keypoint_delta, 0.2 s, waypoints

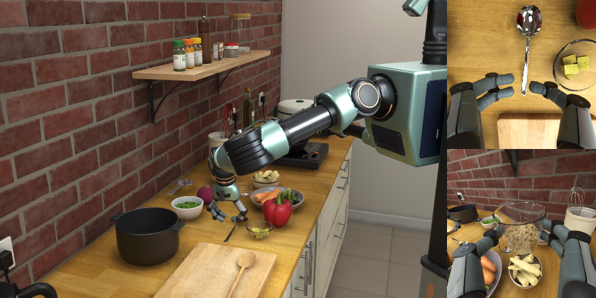R 205 487 1784, -99 14 -9, -9 0 100, 57, tips 0 -38 146, 12 37 147, -12 35 147. L 3 661 1364, 5 98 17, 92 2 -39, 21, tips 0 20 129, 12 -18 130, -12 -18 130. Camera 1615, -1 29 96, 100 2 0

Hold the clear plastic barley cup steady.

R500500500498500515501500485t500514498i500488498m500488498 L501518499504500498497500503t500500500i500500500m500500500
